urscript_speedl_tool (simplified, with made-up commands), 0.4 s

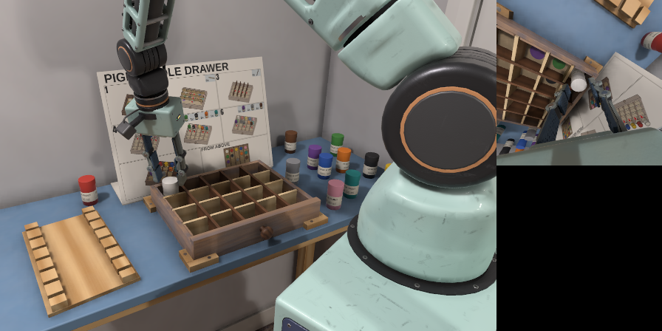R -169 401 768, 6 97 23, -97 0 24, 46. Camera 489, 1 44 90, 100 -2 0

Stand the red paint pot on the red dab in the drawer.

speedl(in_tool([0.031, 0.121, -0.122, 0.00, 0.00, 0.00]), a=5)
rq_move(159)
